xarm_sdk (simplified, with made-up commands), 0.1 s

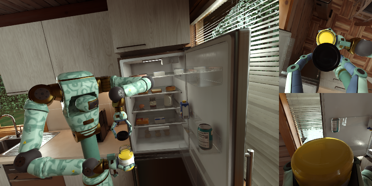R 397 40 1289, 62 79 0, -79 62 0, 30, tips 0 -25 95, 0 16 94. L 353 39 1389, 23 -14 -96, -50 -87 1, 43, tips 0 28 96, 0 -25 96. Camera 791 -221 1661, -74 64 -20, 67 73 -12
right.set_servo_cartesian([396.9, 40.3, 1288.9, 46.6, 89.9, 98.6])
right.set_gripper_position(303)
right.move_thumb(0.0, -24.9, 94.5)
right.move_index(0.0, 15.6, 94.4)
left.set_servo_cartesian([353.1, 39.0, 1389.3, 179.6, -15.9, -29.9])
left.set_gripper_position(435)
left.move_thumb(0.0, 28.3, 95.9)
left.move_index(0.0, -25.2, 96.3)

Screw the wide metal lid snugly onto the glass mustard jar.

right.set_servo_cartesian([396.9, 40.4, 1289.3, 107.2, 89.9, 159.2])
right.set_gripper_position(150)
right.move_thumb(0.0, -0.2, 86.7)
right.move_index(0.0, -20.4, 71.3)
left.set_servo_cartesian([354.4, 40.7, 1389.6, 179.6, -15.9, -29.8])
left.set_gripper_position(283)
left.move_thumb(0.0, -7.4, 80.3)
left.move_index(0.0, 19.2, 66.5)
